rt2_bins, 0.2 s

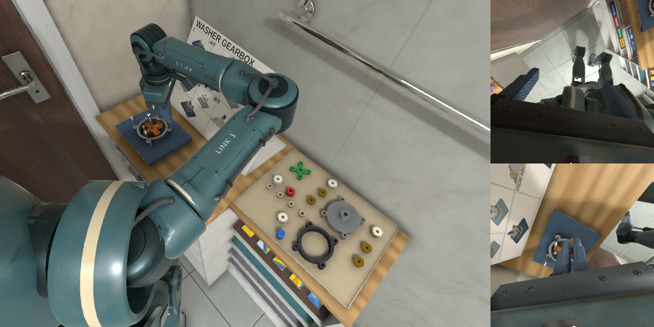R 468 -180 149, 0 0 -100, -100 9 0, 6. L 241 243 453, 0 0 -100, 0 -100 0, 110. Base. Camera -56 -344 679, 57 -7 -82, -2 -100 8

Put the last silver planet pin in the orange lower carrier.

0 145 155 123 128 129 118 254 128 128 128 128 128 128 0 128 128 128
